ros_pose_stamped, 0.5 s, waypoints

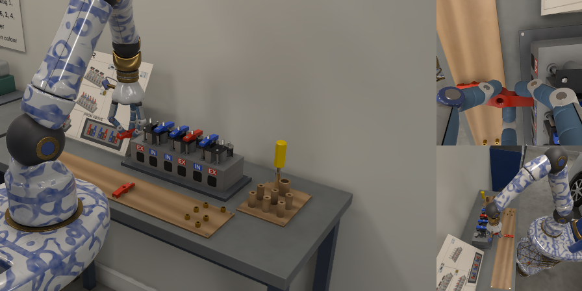R 467 110 137, 0 0 -100, 82 -58 0, 21, tips 0 -19 146, 14 8 146, -18 10 147. Base. Camera -567 -798 737, 78 46 -43, 52 -85 4
pose: {position: {x: 0.4673, y: 0.1099, z: 0.1370}, orientation: {x: -0.888, y: -0.460, z: -0.001, w: 0.001}}
gripper: {position: 0.0211}
thumb: {thumb_x: 0.0000, thumb_y: -0.0188, thumb_z: 0.1463}
index: {index_x: 0.0140, index_y: 0.0082, index_z: 0.1457}
middle: {middle_x: -0.0180, middle_y: 0.0101, middle_z: 0.1471}
base: {forward: 0.0000, left: 0.0000, turn_left: 0.000}

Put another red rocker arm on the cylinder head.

pose: {position: {x: 0.5708, y: 0.1193, z: 0.1713}, orientation: {x: -0.864, y: -0.503, z: 0.001, w: -0.001}}
gripper: {position: 0.0061}
thumb: {thumb_x: 0.0000, thumb_y: -0.0153, thumb_z: 0.1447}
index: {index_x: 0.0114, index_y: 0.0088, index_z: 0.1448}
middle: {middle_x: -0.0121, middle_y: 0.0057, middle_z: 0.1442}
base: {forward: 0.0002, left: 0.0000, turn_left: 0.000}
